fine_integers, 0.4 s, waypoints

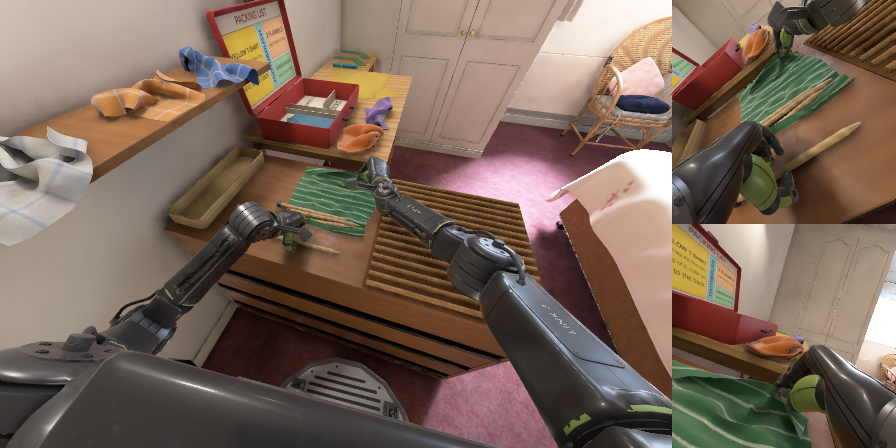R 753 59 740, 58 41 -70, 79 -8 60, 0, tips 14 42 125, 21 51 126, 4 49 126, -12 47 122, -27 49 109. L 446 204 704, 0 -5 -100, -100 8 -1, 14, tips 17 -27 107, 17 -67 108, 6 -44 74, -10 -40 66, -22 -40 59. Base. Head 12 50. Camera 98 18 1233, 63 13 -77, 21 -98 0
75275,5859,74037,18888,20222,11318,0,1380,4182,12472,2074,5076,12575,403,4895,12600,-1230,4729,12192,-2744,4885,10950,44612,20371,70401,21064,-22861,623,1380,1731,-2690,10659,1722,-6748,10797,634,-4392,7364,-962,-4001,6570,-2181,-4025,5853,0,0,0,2083,8722

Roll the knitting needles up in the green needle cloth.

75280,5874,74037,18886,20223,11323,0,1728,6114,11716,2052,4009,12112,463,4264,12267,-1230,4722,12193,-2751,4878,10950,44581,20362,69228,21063,-22862,632,1346,1733,-2648,10668,1722,-6648,10797,633,-4406,7402,-965,-4001,6578,-2079,-3923,5930,-5,-3,2,2061,8725
